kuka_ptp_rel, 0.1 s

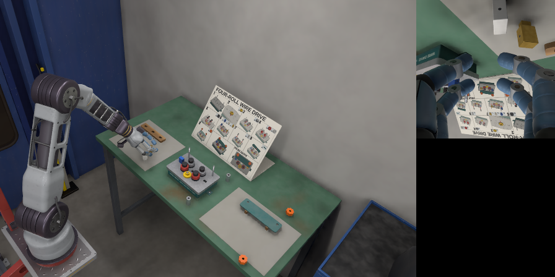R joints -24 21 123 -76 34 30, 841 97 87, 57 -33 -75, 50 86 0, 29, tips 18 -22 146, 18 23 147, -18 22 147, -18 -23 146. Torso joints 378. Base. Camera 125 -819 1156, 59 48 -65, 69 -72 9

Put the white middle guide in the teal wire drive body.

PTP_REL {A1 -0.31, A2 0.17, A3 0.26, A4 -0.66, A5 -0.60, A6 -0.03}
